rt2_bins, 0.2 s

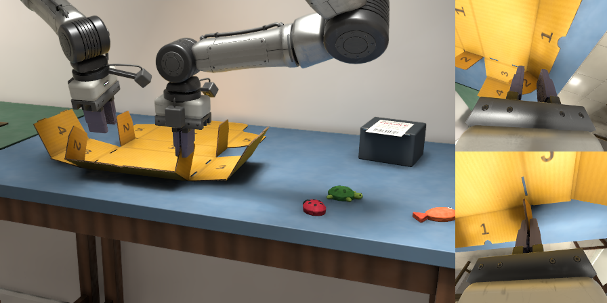R 297 -95 74, 6 0 -100, 2 -100 0, 2. L 278 73 116, 26 1 -97, -97 -1 -26, 26. Base. Camera -712 -551 413, 90 33 -30, 34 -94 0

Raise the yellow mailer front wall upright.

0 136 128 129 127 156 128 255 128 128 128 128 128 128 185 128 128 128
